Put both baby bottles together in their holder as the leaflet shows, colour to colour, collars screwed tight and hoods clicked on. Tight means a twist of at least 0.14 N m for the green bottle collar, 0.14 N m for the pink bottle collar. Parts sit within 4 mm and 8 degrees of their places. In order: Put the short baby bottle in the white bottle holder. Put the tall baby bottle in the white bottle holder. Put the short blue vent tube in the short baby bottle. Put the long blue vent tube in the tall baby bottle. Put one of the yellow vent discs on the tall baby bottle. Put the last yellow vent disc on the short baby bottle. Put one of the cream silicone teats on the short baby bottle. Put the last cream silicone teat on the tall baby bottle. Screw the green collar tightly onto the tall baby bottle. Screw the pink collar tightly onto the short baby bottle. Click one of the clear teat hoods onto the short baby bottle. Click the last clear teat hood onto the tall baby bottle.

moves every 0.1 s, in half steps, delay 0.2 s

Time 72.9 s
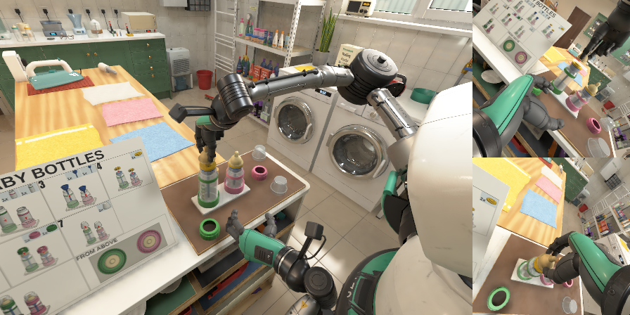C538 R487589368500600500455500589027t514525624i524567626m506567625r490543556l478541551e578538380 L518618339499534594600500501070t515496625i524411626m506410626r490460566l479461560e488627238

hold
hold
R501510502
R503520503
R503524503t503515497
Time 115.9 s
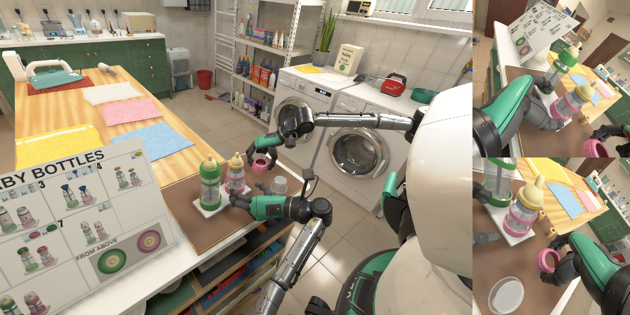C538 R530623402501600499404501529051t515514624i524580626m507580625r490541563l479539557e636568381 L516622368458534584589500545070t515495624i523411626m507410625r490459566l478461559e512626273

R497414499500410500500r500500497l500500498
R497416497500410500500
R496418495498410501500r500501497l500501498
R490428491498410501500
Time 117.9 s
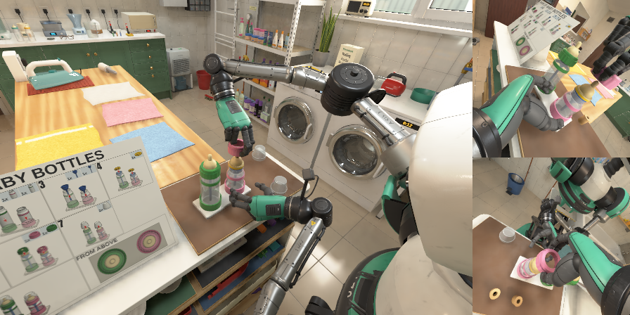C538 R508592382500600499558499419051t515514624i524579625m506580625r490543556l478542551e568545379 L516622368458534584589500545070t515495624i523411626m507410625r490459566l478461559e512625273

hold
R501500497
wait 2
R500500500
hold
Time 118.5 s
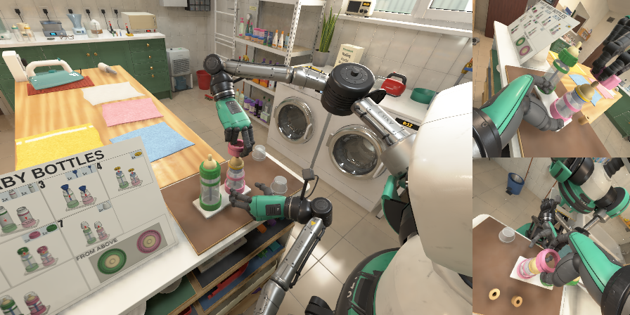C538 R508592382500600499558499419051t515514624i524579625m506580625r490543556l478542551e569545379 L516622368458534584589500545070t515495624i523411626m507410625r490459566l478461559e512625273

hold
R500518500 L494500513
R500538500 L487498523
R501548502 L484498533e493482522
R501544502 L482498534e484474527
R500538500 L482498534e487474525
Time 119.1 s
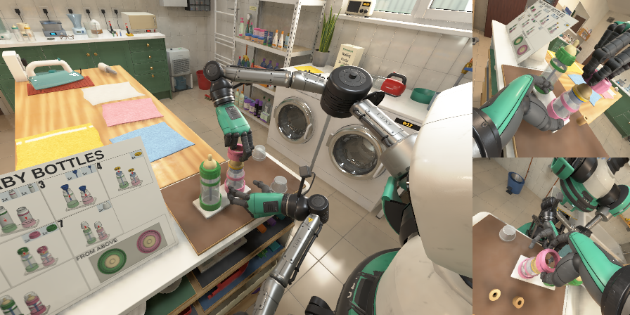C538 R508598382500600499558499419051t515514624i524579625m506580625r490543556l478542551e569547380 L514622371458534584589500545070t515495624i523411626m507410625r490459566l478461559e513625274

R500530500 L484498533e491474522
R502526499 L485498530e491472522
R502524499 L488498527e494478519
R499516498 L493500517
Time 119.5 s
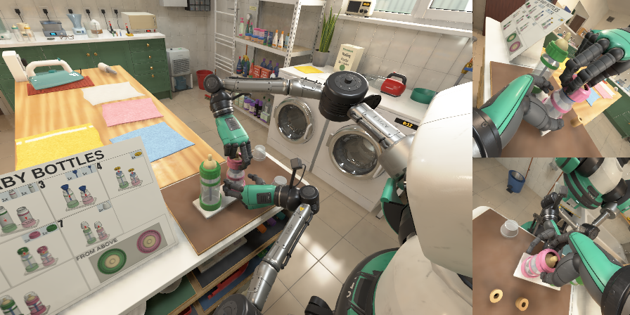C538 R508605382500600499558499419051t515514624i524579625m506580625r490543556l478542551e569550381 L510622378457534584589500545070t515495624i523411626m507410625r490459566l478461559e510619279

L497500505
R500504500
hold
Lt500497500i500501500m499503500
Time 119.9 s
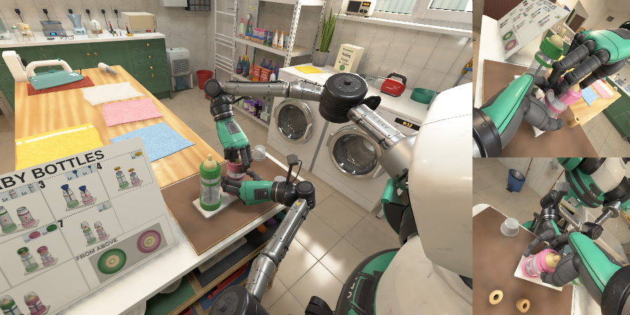C538 R508607382500600499558499419051t515514624i524579625m506580625r490543556l478542551e569551381 L509622381457534584589500545070t515495624i523411626m507410625r490459566l478461559e510616282

Lt500494500i500503500m499505500
Li500503500m500505500
Lt500495500i500504500m500505500
Lt500495500i500504500m500505500
Li500504500m500500501
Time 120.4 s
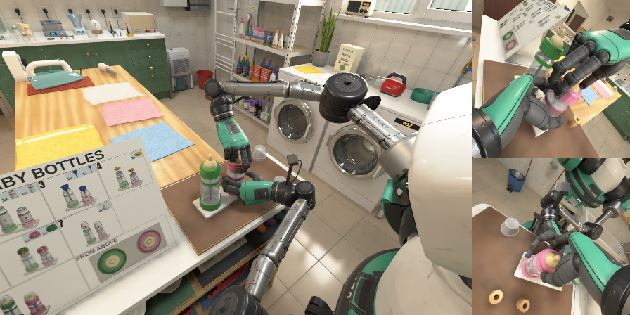C538 R508607382500600499558499419051t515514624i524579625m506580625r490543556l478542551e569551381 L509622381457534584589500545061t515490624i523413626m506415625r490459566l478461559e510617282

Lt500496500i500504500m500499500
Lt500496500i500499500
Li500501500m500503499
Lt501488499i500506500m500508499r500500498l501499498
Lt501480497i499512499m500512498r500500497
Lt501479496i499512499m500512498r500500497l501499497
R500504500500504500500 Lt501478496i499513499m500513498r500500497
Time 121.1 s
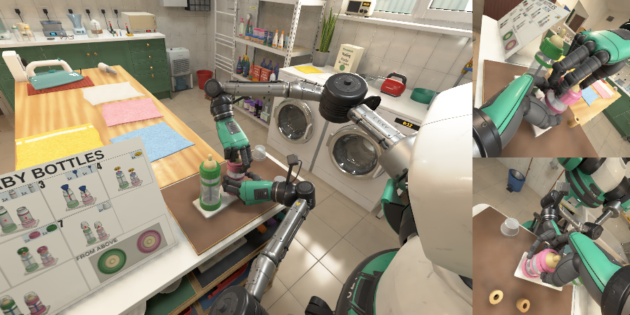C538 R508607382500600499558499419051t515514624i524579625m506580625r490543556l478542551e569551381 L509622381457534584589500545053t515485624i523416626m506417625r490459566l479461559e510617282

R500504500500524500500t502525495i498488498m501488498e513496506 Lr500500497l500500498
R498504501500548500500 Lr500500497l500500498
R501504502500576500500 Lt502477495r500500497l500500498
R501504502498596501500
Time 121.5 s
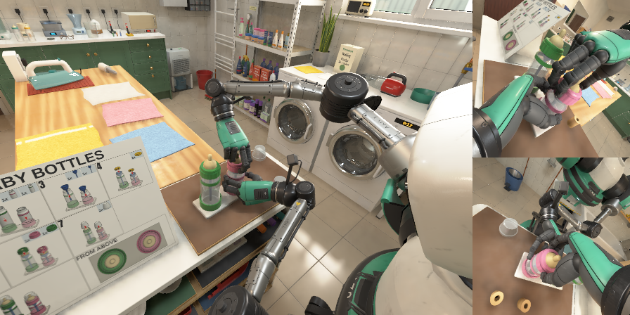C538 R508608382500600500553500415051t515514624i524579625m507580625r490543556l478542551e570551382 L509622381457534584589500545051t515484624i523417626m507418625r490459562l479460556e510617282

R501504502498606501500e598514532 Lr500499497l500499498
R501502502498608501500
R501502502498608501500
R501502502498608501500 Li499513498r500499498l500499498
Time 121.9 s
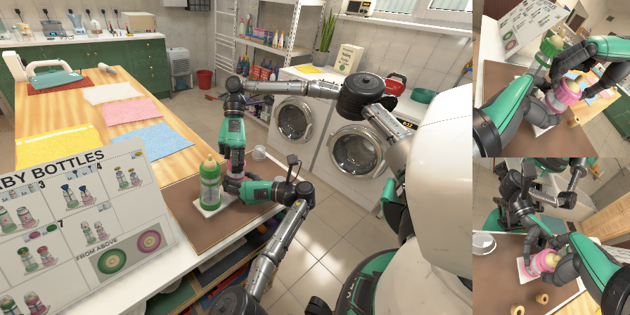C538 R508608382500600500493500400051t515514624i523580625m507580625r490543556l478542551e585552387 L509622381457534584589500545051t515484624i523417626m507417625r490459559l479460553e509617282

R501502502498608501500
R501502502499606503500e583490491
R500502500499598503500
R500502500499590503500
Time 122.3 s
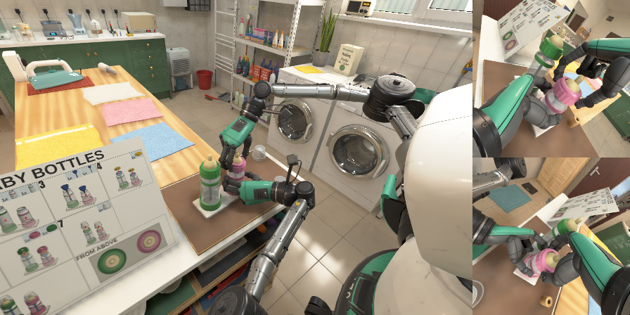C538 R508608382501600500425501434051t515514624i524580625m507580626r490543556l478542551e605553389 L509622381458534584589500545051t515484624i524417625m507418625r490458556l478458551e509617282

R499502498498584501500
R499502498500582500500e511496496
R499502498500584500500e495514504
R500502500500592500500e480516509
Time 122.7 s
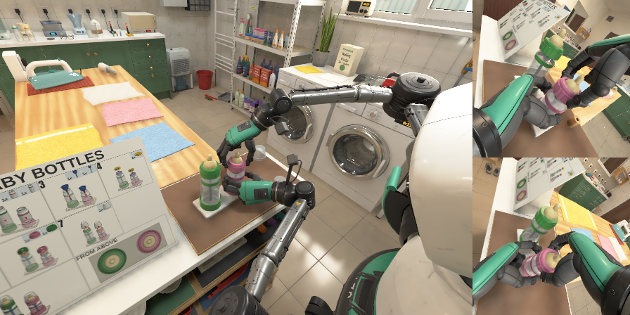C538 R508608382501600499400501495051t515514624i523580625m507580626r490543556l478542551e615550386 L509622381458534584589500545051t515484624i524418625m507418625r490458556l478458551e510617282

R498502501500600500500
R497502499500606500500
R497502499499608498500e410462497
R498502501499608498500
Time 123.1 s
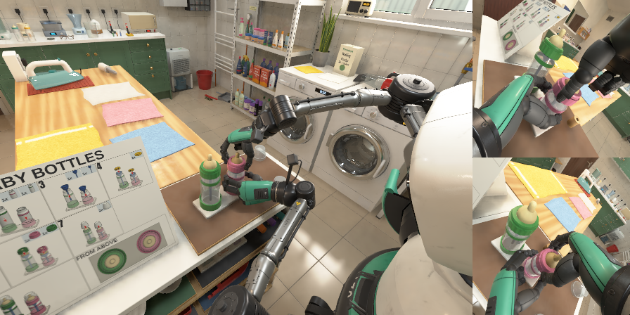C538 R508608382500600499418501557051t515514624i523580625m507580626r490543556l478542551e612551387 L509622381457534584589500545051t515484624i524417625m507418625r490458556l478458551e510616282

R498502501499608498500e395466483
R499504498499608498500e396466474
R499504498499608496500
R499504498499608496500e406498473
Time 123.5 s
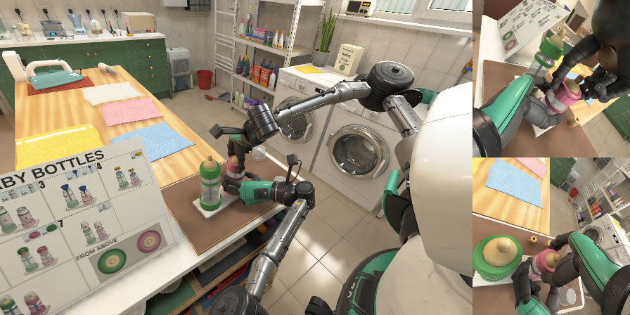C538 R508608382499600499481501598051t514514624i523579625m507580626r490543556l478542551e593544386 L509622381457534584589500545051t515484624i524417625m507418625r490458556l478458551e510616282

R499504498499608496500t504525495m499488497e418496469
R499504498497606497500e429490465
R499504498497604497500e435490463
R499504498497590499500
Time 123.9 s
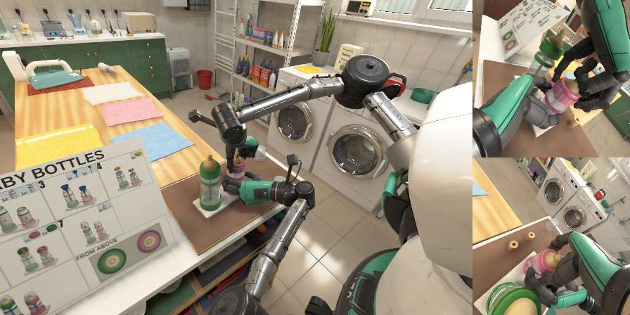C538 R508608382499600500556500583051t514514624i523579625m507580625r490543556l478542551e574541380 L509622381457534584589500545051t515484624i524417625m507418625r490458556l478458551e510616282

R499504498497570499500e468498479
R499504498497540499500
R499502498
hold
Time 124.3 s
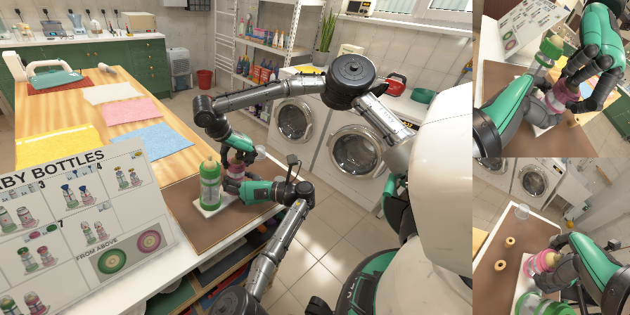C538 R508608382500600501594500533051t515514624i523580625m506580625r490543556l478542551e564539374 L509622381458534584589500545051t515484624i524417625m507418625r490458556l478458551e510616282

hold
Rt502514498i499493499m500493499
Rt500501500i500499500m500499500
Rt500499500i500501500m500501500
Rt500499500i500501500m500501500
Rt500499500i500502500m500502500
R499502498498500501500t500498500i500503500m500502500
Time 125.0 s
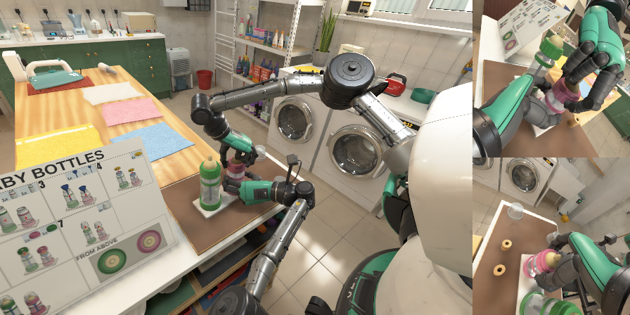C538 R508608382500600501596500527054t515512624i523581625m506581625r490543556l478542551e563539373 L509622381458534584589500545051t515484624i524417625m507418625r490458556l478458551e510616282

R499500498t500492500i500508500m500507500r500498502l500499501
Rt500494500i500506500r500498506l501498505
Ri500502500m500503500r500500505l500498504
Rr500500503l501498506
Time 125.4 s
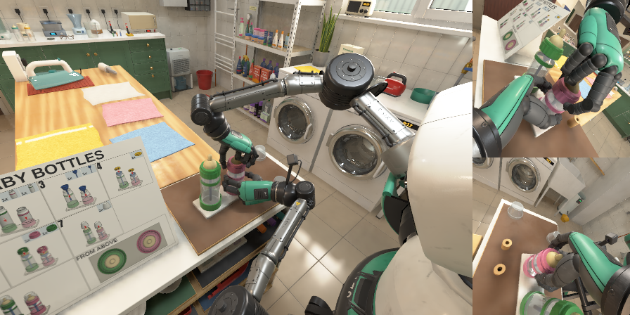C538 R508609382500600500596500527061t515509624i523585625m506585625r490542556l478542551e563539373 L509622381457534584589500545051t515484624i524418625m507418625r490458556l478458551e510616282

R500500500500490500500r500500502
R500500500500468500500r500500502l501500504e509484497
R501498497500440500500r500500502l500500502
R501496497500416500500r500500502
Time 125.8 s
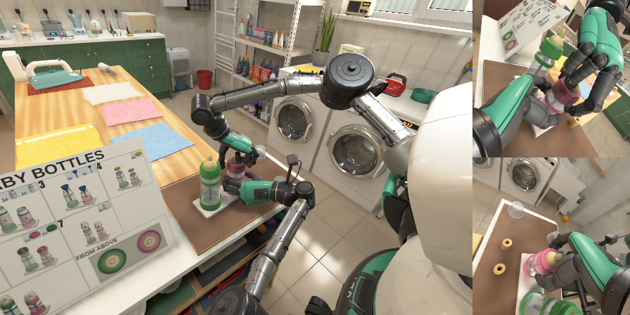C538 R508609382500600500596500530067t515505624i523587625m506588625r490541562l479539557e564539373 L509622381457534584589500545051t515484624i524418625m507418625r490458556l478458551e510616282

R500498500501400502500r500500502
R500498500503394501500e563476517
R502498499503394501500r500499501
R501498497502396499500r500499501e586508534
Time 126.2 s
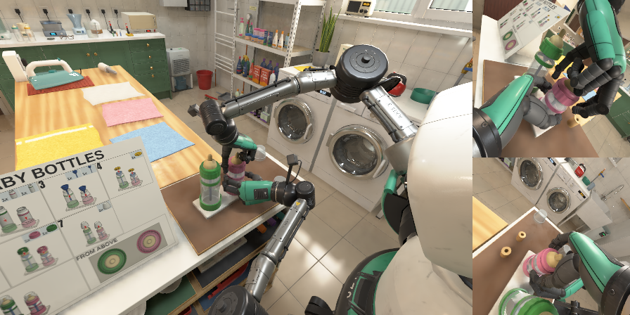C538 R508609382500600499565501576068t515505624i523587625m506588625r490541564l478539559e571535375 L509622381458534584589500545051t515484624i524418625m507418625r490458556l478458551e510616282

R502500499500396500500
R500500500501394502500e602544539
R501498502501394502500
R503498501501394502500
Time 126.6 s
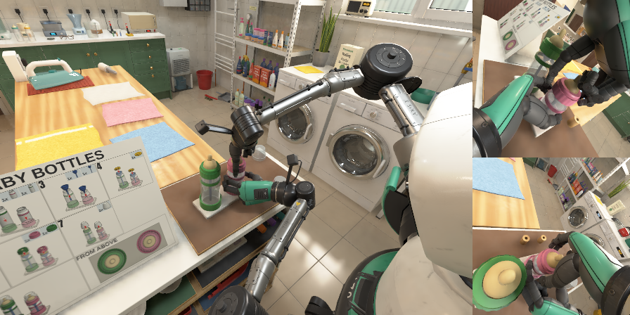C538 R508609382501600499494501600068t515505624i523587625m506588625r490540566l478539559e587535381 L509622381458534584589500545051t515484624i524418625m507418625r490458556l478458551e510616282

R503498503501396502500
R503500503501398502500
R501500502501402502500
R501500502499408503500
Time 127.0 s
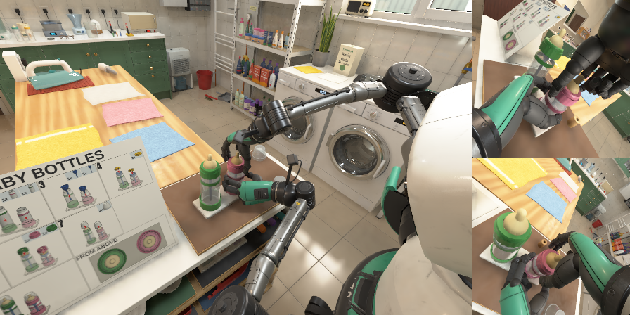C538 R508609382501600500426501567068t515505624i523587625m506588625r490540566l478539559e608546386 L509622381458534584589500545051t515484624i524418625m507418625r490458556l478458551e509617282

R499500504498412501500
R499500504498412501500
R499500503498412501500
R501500502498408501500
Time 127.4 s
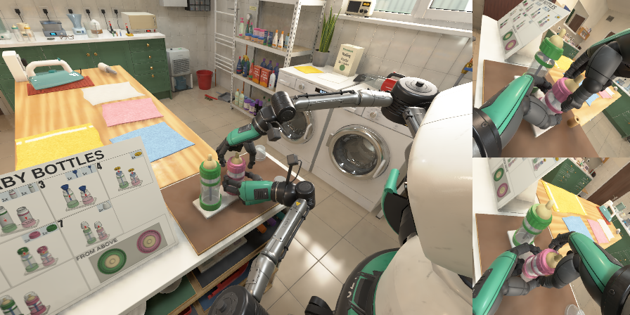C538 R508609382501600501400501504067t515505624i523587625m506588625r490540566l478539559e616553387 L509622381457534584589500545051t515484624i524418625m507418625r490458556l478458551e509617282

R500500500498402501500e440508510
R500500500498396501500
R497500499499394498500
R499502498499394498500e396500497
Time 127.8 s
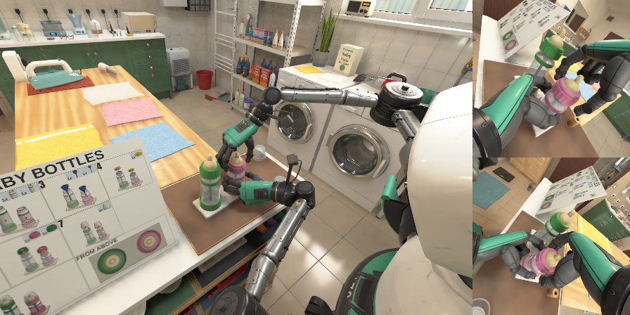C538 R508609382500600501419501441067t515505624i523587625m506588625r490540566l478539559e608557389 L509622381457534584589500545051t515484624i524418625m507418625r490458556l478458551e510617282

R499500498499394498500
R499500498499392498500
R499502496499392498500e399506475 Lt503477496m499513497r499499500
R499500496499404498500
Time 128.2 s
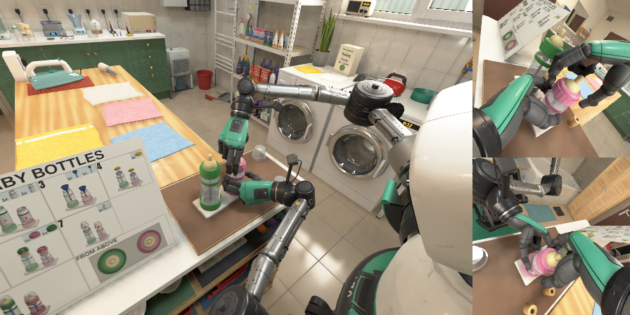C538 R508609382499600500483500401067t515505624i523587625m506588625r490540566l478539559e589557389 L509622381457534584589500545051t515484624i524418625m507418625r490458556l478458551e510616282

R499500498501422497500
R502498499501448497500e458492483
R502498499
hold
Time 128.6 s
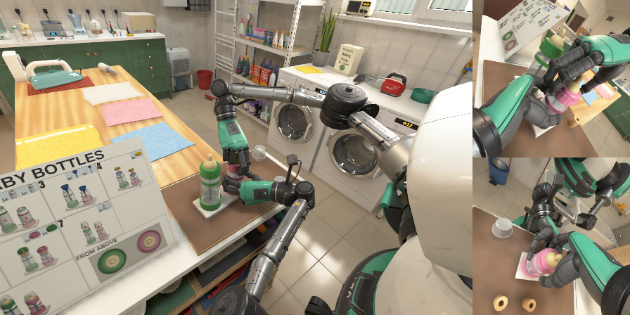C538 R507609382499600499550500413067t515505624i523587625m506588625r490540566l478539559e572558384 L508622381457534584589500545051t516485624i523418625m506418625r490457556l478458551e510616282

hold
Rt500503500i501496500m500497500
Rt500506500i501494500m500495500
Ri500494500m500495500
Rt500505500i500494500m500495500
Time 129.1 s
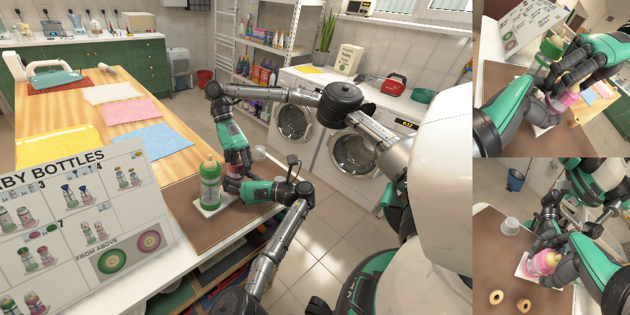C538 R508609382500600499558499418066t515506624i523586625m506587625r490540566l478539559e570557383 L509622381457534584589500545051t516485624i523418625m506418625r490457556l478458551e510616282

R500500500500498500500t500504500i500495500m500495500
Rt500504500i500500501m500495500
R500500500500504500500t500501500i500499500m500499500
R500500500500524500500t500509499i499495499m500496499r500500499l500500499 Lt501477495i500511499
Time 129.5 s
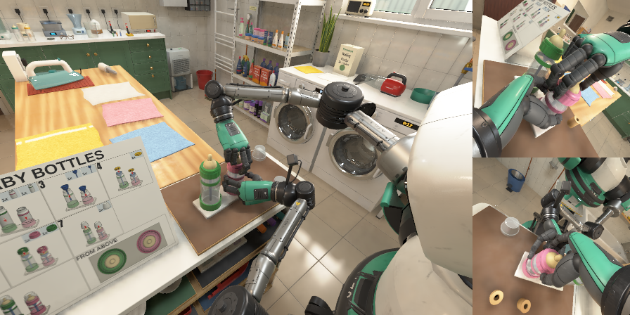C538 R508609382500600499558499419054t515512624i524580625m506581625r490540566l478539559e570557383 L509622381457534584589500545051t516485624i523418625m506418625r490457556l478458551e509616282

R501500502500548500500t501518498i499490499m500492498r500500497l501500497
R501500502500576500500t502524496i499488498m500489497
R501498502500596500500r500500497l501501497e580500526
R503498501500604500500t502523496i498486498m500488497r500500497l501501497
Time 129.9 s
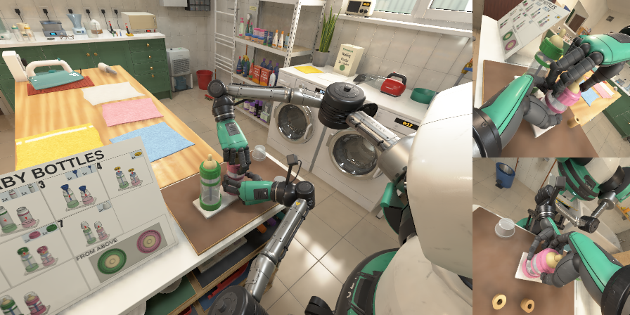C538 R508609382500600500544500410052t514513624i524580625m506580625r490540565l479539558e573558384 L509622381458534584589500545051t516485624i524418625m506418625r490457556l478458551e509616282

R503498501498606501500e603492518
R501498502499608503500r500500497l500500498
R501498502499608503500l500500498
R503498501499606503500r500501497l500500498e596492497 Le500500500
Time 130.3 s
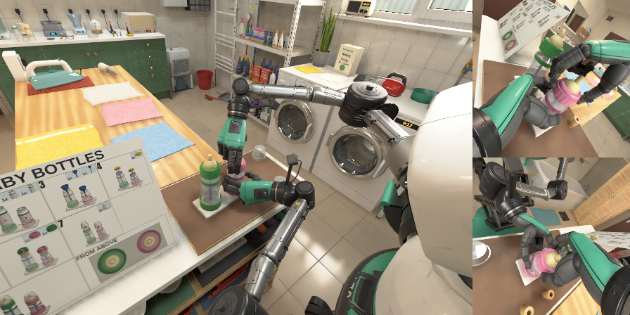C538 R508609382501600500474500404051t514514624i524579625m506580625r490540561l479540554e591557389 L509622381458534584589500545051t515484624i524418625m506418625r490457556l478458551e509616282

R502496499499606503500
R500496500501600502500
R499496498501592502500t503523496r499501499l500501499
R499496498501588502500
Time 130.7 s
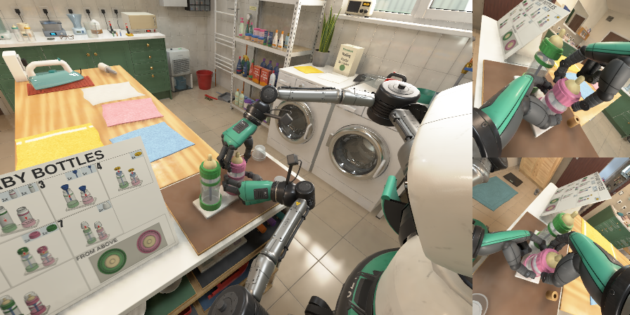C538 R508609382501600499414501450051t514514624i524579625m506580625r490541558l479540552e610556389 L509622381458534584589500545051t515485624i524418625m506418625r490457556l478458551e509616282

R499498498498588501500
R499498498498590501500m500489498r500501499l500501499e492496501
R499498498500598500500
R497498499500604500500
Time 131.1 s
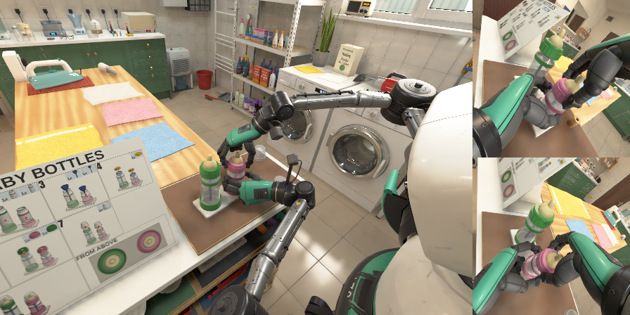C538 R508609382501600499401501513051t515514624i524579625m506579625r490542557l479541551e616554387 L509622381457534584589500545051t515484624i524418625m506418625r490457556l478458551e509616282

R497498499500608500500
R497498499499608498500
R497498499499608498500e395464489
R497500499499606498500
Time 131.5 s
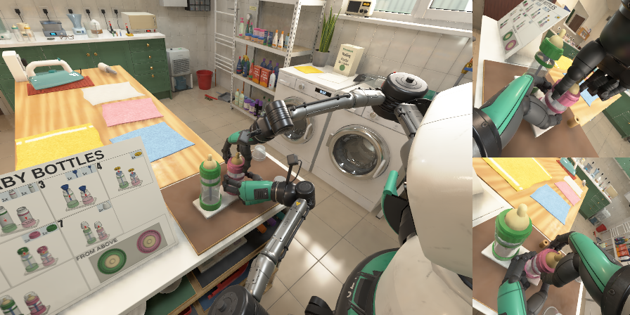C538 R508609382500600499435501576051t515514624i524579625m506579625r490542556l478542551e607550388 L509622381457534584589500545051t516484624i524418625m506418625r490457556l478458551e509617282

R499500498501608497500e399470475
R501500497499608496500
R499500498499608496500e411484467
R499500498497608497500e419480462
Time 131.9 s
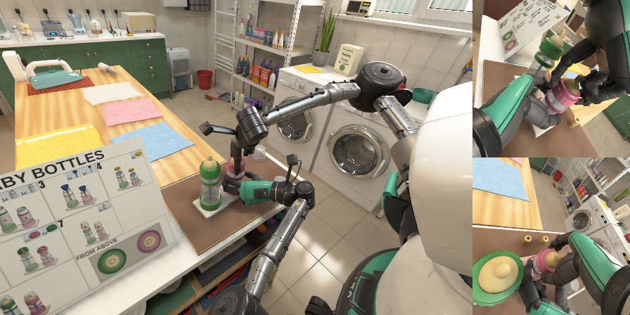C538 R508609382499600499506501600051t514514624i524579625m506579625r490542556l478542551e586544385 L509622381457534584589500545051t516484624i524418625m506418625r490457556l478458551e510616282

R499500496499606496500e426478457
R499500496497600497500e444490466
R499500496497584499500e457494472
R499500498497562499500e475496481
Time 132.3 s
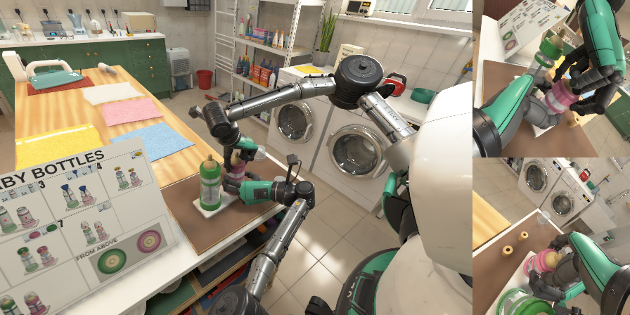C538 R508609382500600500574500567051t514514624i524579625m506579625r490542556l478542551e570540377 L509622381457534584589500545051t516484624i524418625m506418625r490457556l478458551e510616282

R499498498497532499500
hold
R499498498498502501500
hold
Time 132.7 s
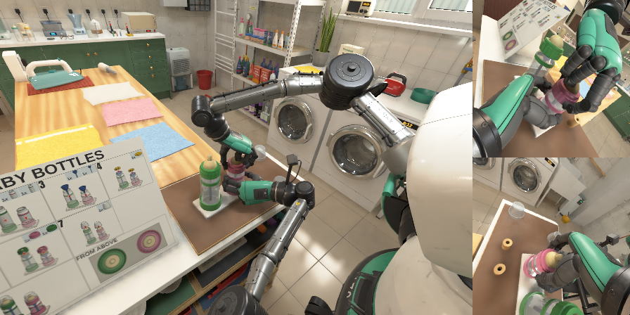C538 R508609382500600500596500528051t514514624i524579625m506579625r490542556l478542551e563540373 L508622381457534584589500545051t516484624i524418625m506418625r490457556l478458551e509617282

Li498512499
Rt502516498i499491499m500493499
R499500498t501504500i500498500m500498500
Rt500499500i500501500m500501500
Rt500499500i500501500m500501500
Rt500498500i500502500m500501500
Rt500498500i500502500m500502500
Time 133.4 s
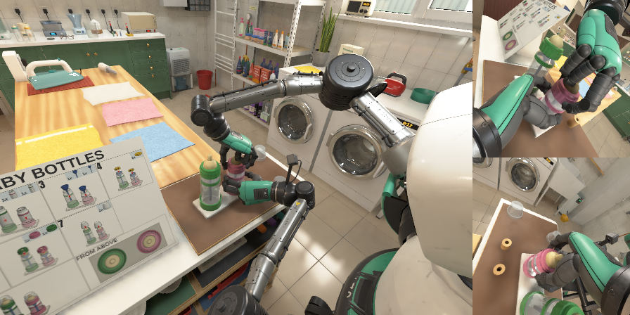C538 R508609382500600500596500527054t514512624i524581625m506581625r490542556l478542551e563540373 L509622381457534584589500545051t516484624i523417625m506418625r490457556l478458551e509617282

Rt500494500i499506500m500506500r500499502l500499501
Ri499506500m500508500r500497503l501498505
Rm500505500r500499506l500499504
Ri500501500m500501500r500499504l501498504
R500498500500492500500r500500503l500499504
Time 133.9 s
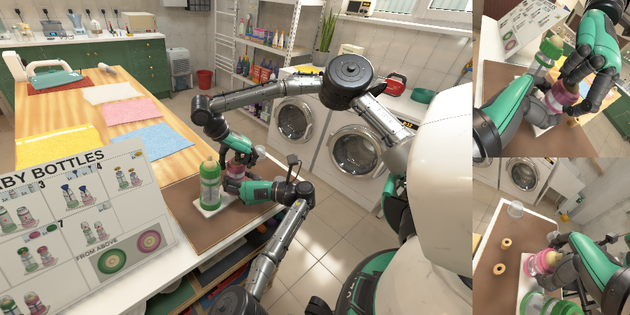C538 R508609382500600500596500527067t514507624i524588625m506589626r490540559l478540554e563540373 L509622381457534584589500545051t515484624i523418625m506418625r490457556l478458551e509617282

R500498500500470500500t501500500r500500502l501499504
R502498499500444500500r500500502
R502498499501416502500r500500502e535470505
R500498500503396501500r500500502
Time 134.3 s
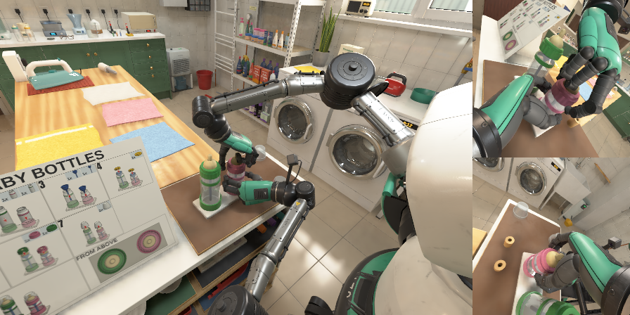C538 R508609382500600499591500541068t515506624i524588625m506588626r490540563l479539558e564539374 L509622381457534584589500545051t515484624i523418625m506418625r490457556l478458551e509617282

R499498498503388501500r500500502
R501498497502388499500e578486524
R502498499500388500500e593510536
R502498499501388502500
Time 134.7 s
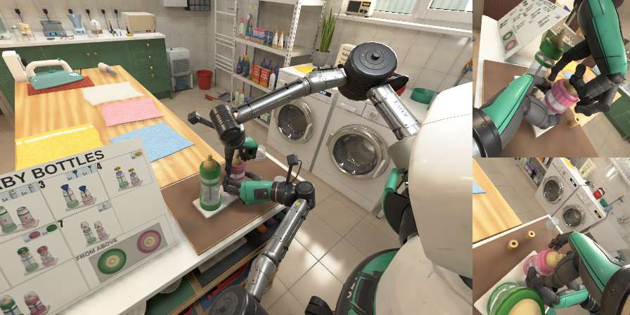C538 R508609382500600499540500592068t515506624i524588625m506588626r490540566l479539559e574534376 L509622381457534584589500545051t515484624i523418625m506418625r490457556l478458551e510616282

R502500499501388502500e612552542
R503498501501388502500
R501498504501388502500
R501498504501390502500
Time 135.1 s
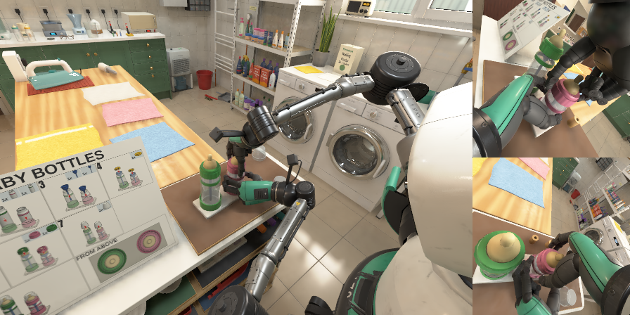C538 R508609381501600499460501591067t515506624i524588625m506588626r490540566l479539559e594539384 L509622381457534584589500545051t515484624i523418625m506418625r490457556l478458551e509616282

R501500502501398502500e571542503
R501500504499406503500
R501498504499410503500
R499500504499412503500
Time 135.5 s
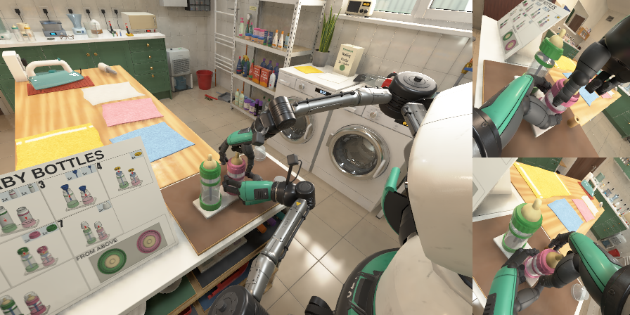C538 R508609381501600500407501537067t515506624i524588625m506588626r490540566l479539559e613550387 L509622381457534584589500545051t515484624i523418625m506418625r490457556l478458551e509617282

R499500504498412501500e489538510 Le499500498
R501500504498408501500e469544515 Le499500498
R501502502498402501500
R498502501500394500500
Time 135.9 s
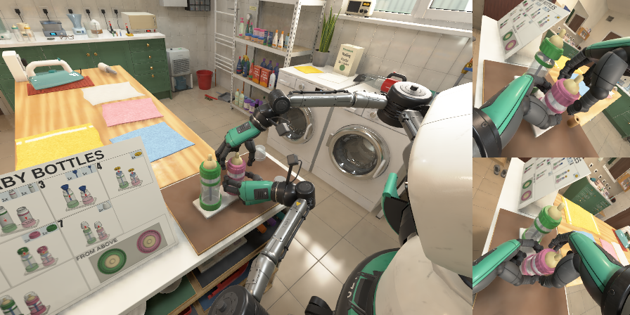C538 R508609382501600501404501473067t515506624i524588625m506588626r490540566l479539559e615556388 L509622381457534584589500545051t515484624i523418625m506418625r490457556l478458551e509616282

R497500499499388498500
R499500498497386499500 Lt500477495i500512499
R499500498497388499500e394504492
R499500498499388498500
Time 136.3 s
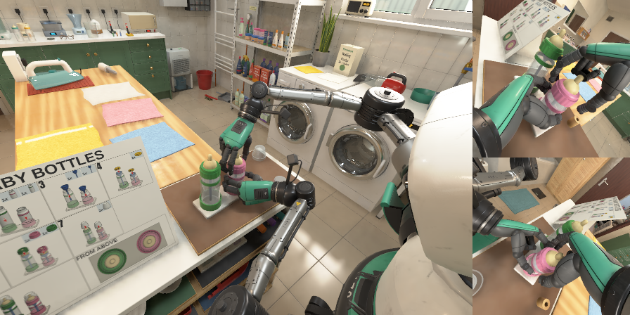C538 R508609382500600501450501413067t515506624i524588625m506588626r490540566l479539559e601561390 L509622381457534584589500545051t515484624i523418625m506418625r490457556l478458551e510616282

R499500496501390497500e394488475
R499500496501406497500
R499498498501430497500
R500500500499462498500
